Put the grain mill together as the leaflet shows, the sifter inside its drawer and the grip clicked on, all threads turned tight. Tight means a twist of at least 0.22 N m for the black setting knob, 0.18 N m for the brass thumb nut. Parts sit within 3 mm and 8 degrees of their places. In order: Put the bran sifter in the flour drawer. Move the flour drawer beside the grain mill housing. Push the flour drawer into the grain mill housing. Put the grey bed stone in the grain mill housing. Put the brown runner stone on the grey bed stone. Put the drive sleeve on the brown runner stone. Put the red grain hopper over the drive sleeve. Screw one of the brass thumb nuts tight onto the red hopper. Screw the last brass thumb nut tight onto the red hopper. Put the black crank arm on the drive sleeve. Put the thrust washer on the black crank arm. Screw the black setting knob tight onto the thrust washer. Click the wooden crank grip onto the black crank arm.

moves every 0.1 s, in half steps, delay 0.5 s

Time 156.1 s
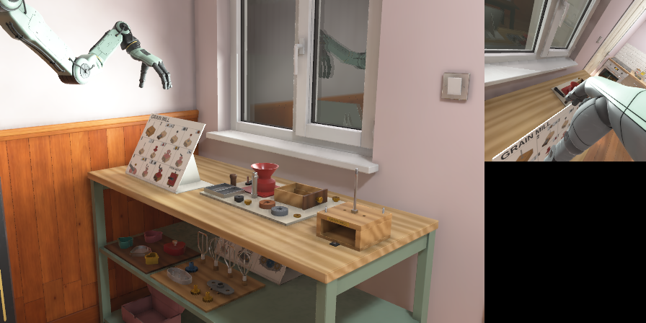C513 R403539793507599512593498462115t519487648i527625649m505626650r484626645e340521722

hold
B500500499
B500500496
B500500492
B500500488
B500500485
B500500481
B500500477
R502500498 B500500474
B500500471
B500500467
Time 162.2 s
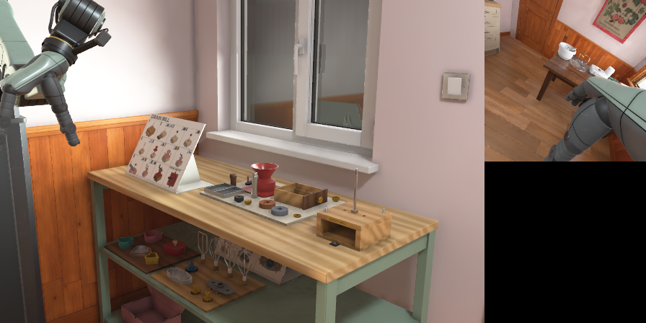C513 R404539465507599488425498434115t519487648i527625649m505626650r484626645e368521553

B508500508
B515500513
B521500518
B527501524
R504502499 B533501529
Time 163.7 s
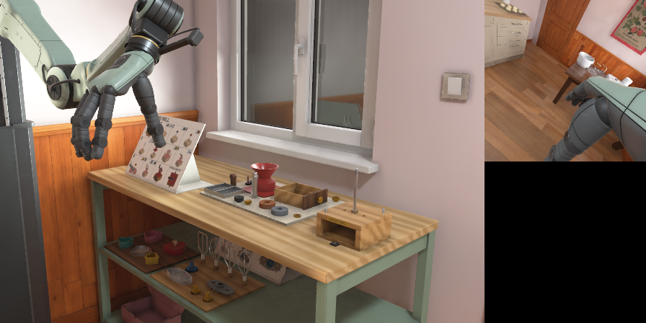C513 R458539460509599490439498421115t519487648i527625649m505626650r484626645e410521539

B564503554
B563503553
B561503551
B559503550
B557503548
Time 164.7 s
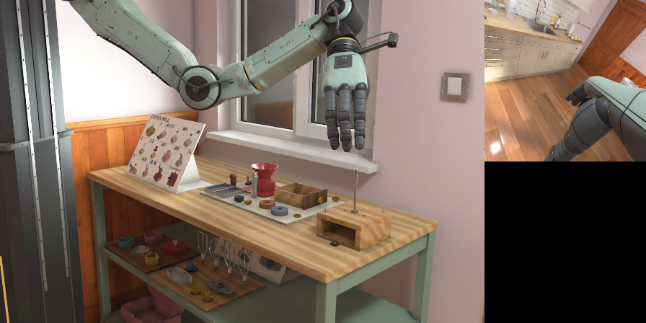C513 R562539489512599494475498403115t519487648i527625649m505626650r484626645e486521542

R496498500 B530501523
B524501518
R497498497 B518501515
B511501510
B505501504
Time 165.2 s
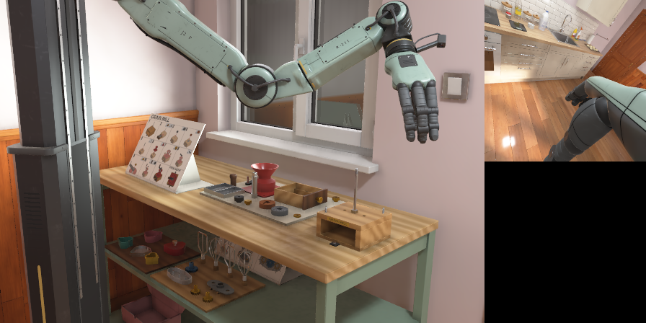C513 R597540510513599496490498401115t519487648i527625649m505626650r484626645e512521551

hold
hold
R498500499
hold
hold
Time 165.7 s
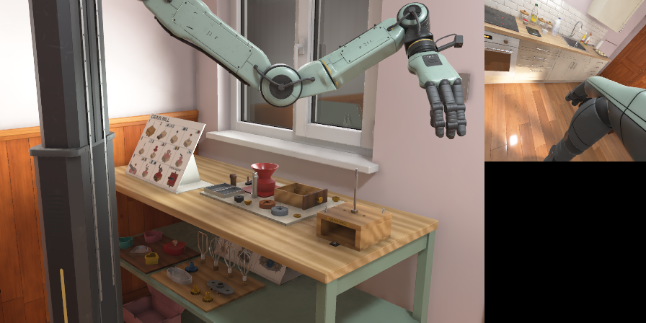C513 R609540518513599497495497400115t519487648i527625649m505626650r484626645e521521554

hold
hold
hold
hold
hold
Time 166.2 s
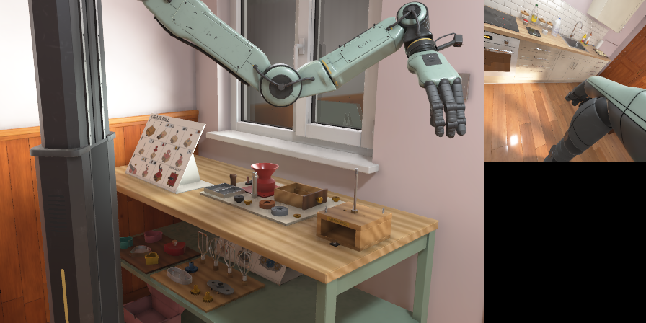C513 R609539519513599497495498400115t519487648i527625649m505626650r484626645e521521554

E510500
E529499
E557498
E586497
E613497
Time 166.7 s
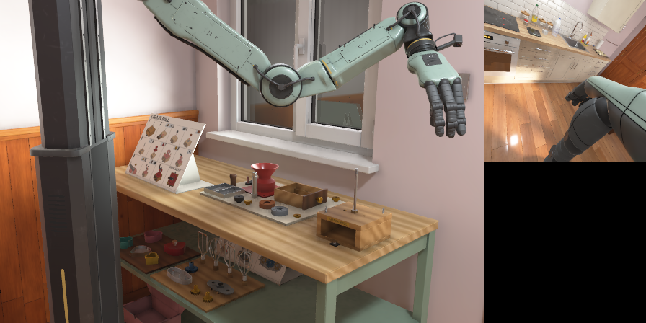C513 R609539519513599497495498400115t519487648i527625649m505626650r484626645e521521554

E635496
E651496
E661495
E664495
E659496
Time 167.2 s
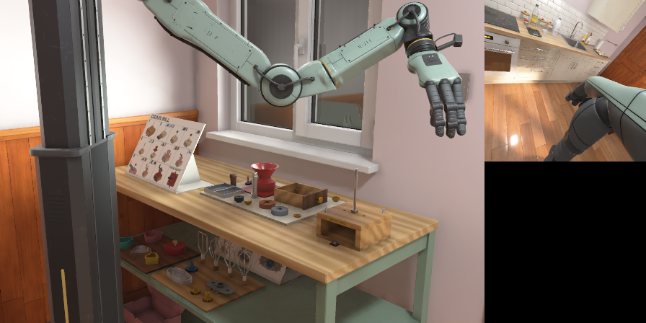C513 R609539519513599497495498400115t519487648i527625649m505626650r484626645e521521554

E648496
E629496
E606497
E577498
E546499
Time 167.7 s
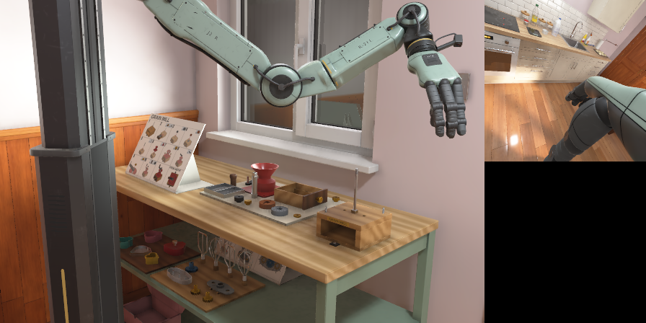C513 R609539519513599497495498400115t519487648i527625649m505626650r484626645e521521554

hold
hold
hold
hold
hold
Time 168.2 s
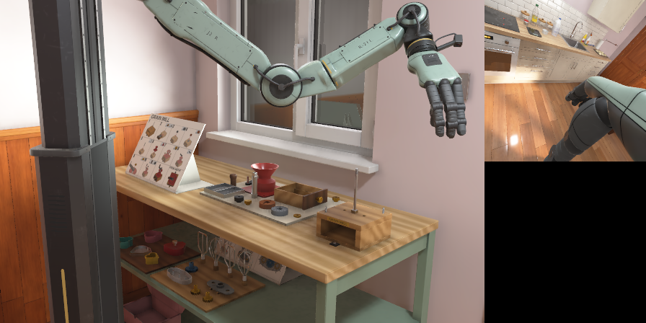C513 R609539519513599497495498400115t519487648i527625649m505626650r484626645e521521554

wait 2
R500504500
R500512500e500512500
R500524500e500524500
R500532500e500534500
R500538500e500540500
R500546500e498544499
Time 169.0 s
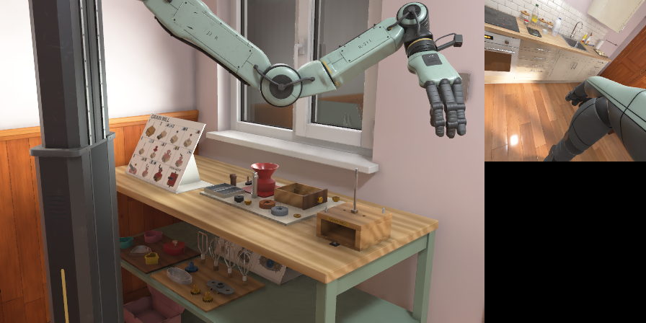C513 R609540519513599497495498400115t519487648i527625649m505626650r484626645e521521554

R500552500e497544500
R500546500e497542500
R500540500e500540500
R500538500e500540500
R500540500e500540500
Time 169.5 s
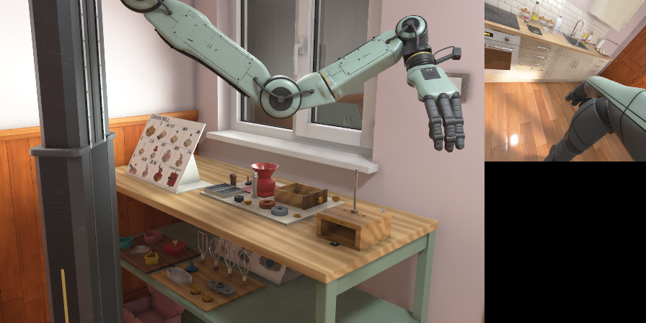C513 R609550519513599497495498400115t519487648i527625649m505626650r484626645e521531554

R500538500e500540500
R500538500e500540500
R500538500e500540500
R500540500e500540500
R500538500e500540500
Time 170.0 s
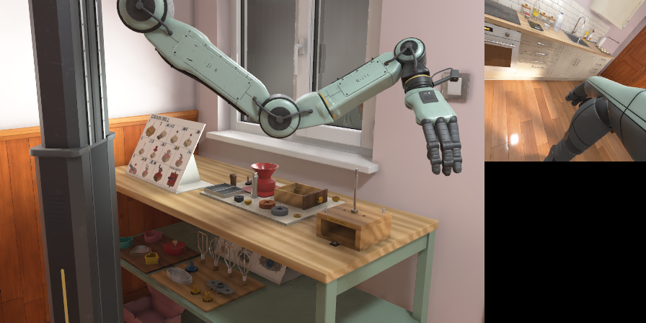C513 R609563519513599497495498400115t519487648i527625649m505626650r484626645e520542554

R500540500e500540500
R500538500e500540500
R500540500e500540500
R500540500e500540500
R500540500e500540500
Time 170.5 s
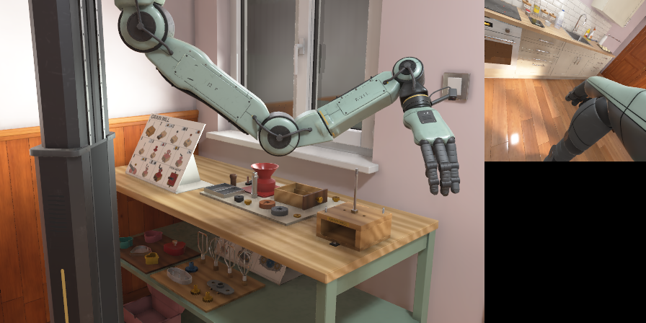C513 R609574519513599497495498400115t519487648i527625649m505626650r484626645e520553554

R500540500e500540500
R500538500e500540500
R500538500e500540500
R500540500e500540500
R500540500e500540500
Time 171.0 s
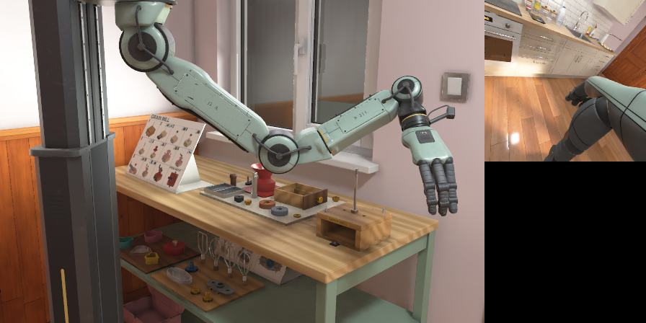C513 R609585519513599497495498400115t519487648i527625649m505626650r484626645e520565554

R498536499e500540500
R498526499e503536500
R500516500e503524500
hold
hold
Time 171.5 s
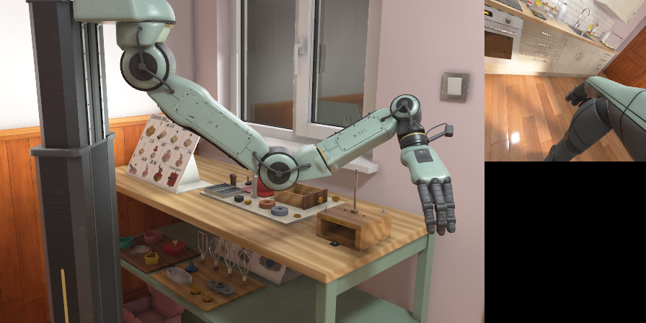C513 R609595519513599497495498400115t519487648i527625649m505626650r484626645e520576554

hold
hold
hold
R500502500
Ri499500500m500494500r500499500
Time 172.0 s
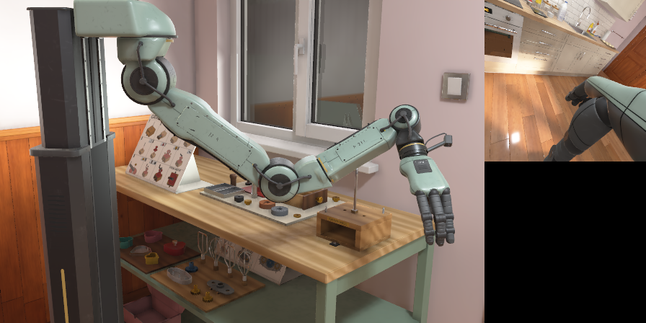C513 R609599519514599497495498400115t519487648i527625649m505626650r484626645e521581554

Ri496500500m500466495r500479501
Ri494500500m501437471r500444487
Ri494500499m502441450r502428452
Rm503467450r503451441
Rm502490470r502482456
hold
Rr501499492
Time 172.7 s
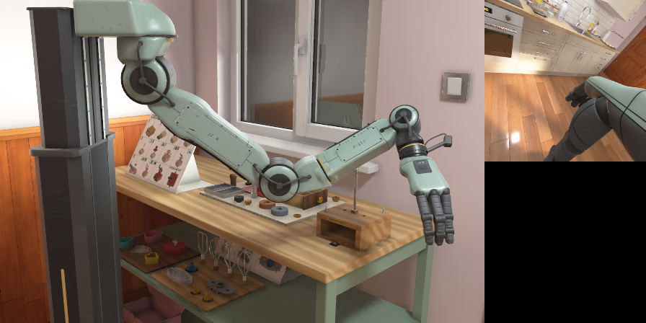C513 R609599519513599497495498400106t519487648i525625649m505601647r484611646e521581554

R499500502t500501500i499500500r500500495
R489502517497492500500t500504501i500497500
R477506535494482498500t500508501i500494500
R465508551490472497500t500510501i500491500
R456508562488468496500t500510500i500491499
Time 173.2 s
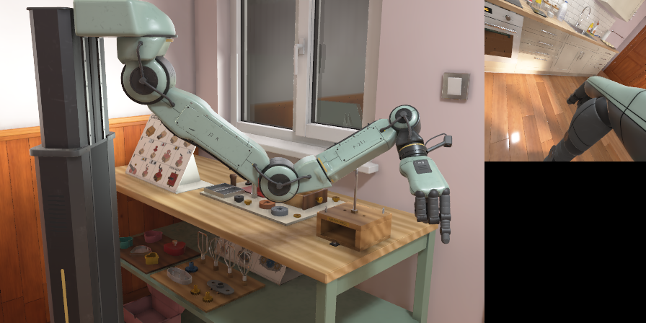C513 R609599519513599497495498400080t520487648i520620650m508553590r486548584e521581554

R455508566488466496500t500510500i500490500
R455510566487464497500t500510500i500490500
R456510565487466497500t500511500i500490500
R455510566488466498500t500511500i500489500
R455510566488466498500t500510500i500489500
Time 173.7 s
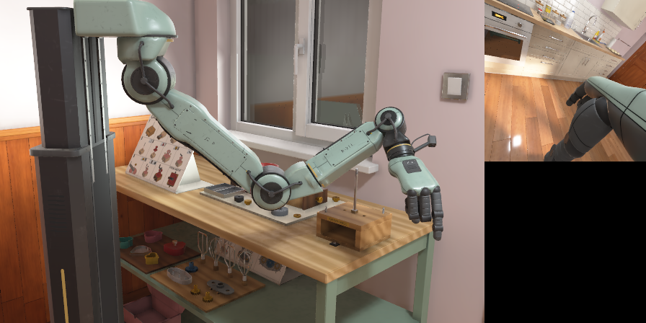C513 R603600527516599494511492401065t520497649i520611650m508553590r486548580e510593560

R455510566488464496500t500510500i500489500
R455510566488464496500t499510500i500490500
R455510564490466497500t500510500i500495500
R455510564490466497500t500510500i500495500
R456510565490466497500t501505499i501491498m500500499r500500499
